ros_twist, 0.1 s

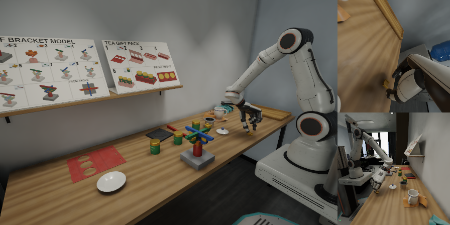R 429 -187 50, -37 4 -93, -10 -99 0, 26, tips 21 34 177, 21 100 179, 9 62 105, -14 57 93, -30 56 84. Base. Camera -115 841 536, 79 -52 -34, -55 -83 -1

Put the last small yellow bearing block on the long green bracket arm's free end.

twist: {linear: {x: -0.003, y: -0.002, z: -0.064}, angular: {x: -0.06, y: -0.08, z: 0.07}}
gripper: {position: 0.026}
thumb: {thumb_x: 0.000, thumb_y: 0.000, thumb_z: 0.000}
index: {index_x: 0.000, index_y: 0.000, index_z: 0.000}
middle: {middle_x: 0.000, middle_y: 0.000, middle_z: 0.000}
ring: {ring_x: 0.000, ring_y: 0.000, ring_z: 0.000}
little: {little_x: 0.000, little_y: 0.000, little_z: 0.000}
cmd_vel: {linear: {x: 0.000, y: 0.000}, angular: {z: 0.00}}
